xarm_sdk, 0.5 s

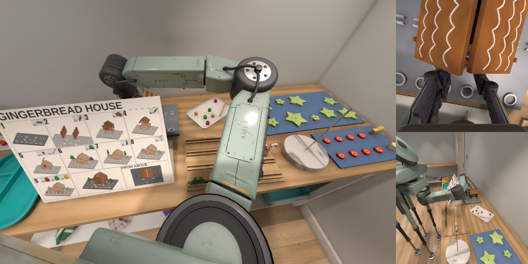R 601 349 922, 24 13 -96, 54 -84 1, 38. Base. Head 13 50. Camera 231 17 1343, 63 14 -77, 22 -98 0
arm.set_servo_cartesian([601.4, 349.2, 922.2, 179.1, -15.8, 32.8])
arm.set_gripper_position(268)
base.move(0.0, 0.0, 0.0)
head.move(12.6, 50.0)

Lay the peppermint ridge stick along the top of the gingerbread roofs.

arm.set_servo_cartesian([608.4, 280.2, 942.6, 179.1, -13.5, 25.9])
arm.set_gripper_position(140)
base.move(-0.1, -0.3, 0.0)
